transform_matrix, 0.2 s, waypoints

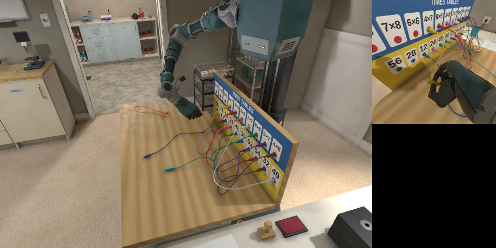R 214 -215 94, -55 -7 -83, -13 99 0, 1, tips 18 35 106, 19 56 107, 6 45 63, -10 43 56, -22 42 50. Base. Camera 771 601 689, -43 -72 -55, -85 53 -4
matrix: -0.825 -0.129 -0.550 0.214 -0.110 0.992 -0.068 -0.215 0.554 0.004 -0.833 0.094; gripper: 0.001; thumb: 0.018 0.035 0.106; index: 0.019 0.056 0.107; middle: 0.006 0.045 0.063; ring: -0.010 0.043 0.056; little: -0.022 0.042 0.050
base: 0.000 0.000 0.000

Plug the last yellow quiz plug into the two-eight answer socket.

matrix: -0.823 0.149 -0.548 0.186 0.121 0.989 0.087 -0.193 0.555 0.005 -0.832 0.087; gripper: 0.000; thumb: 0.019 0.044 0.102; index: 0.021 0.047 0.103
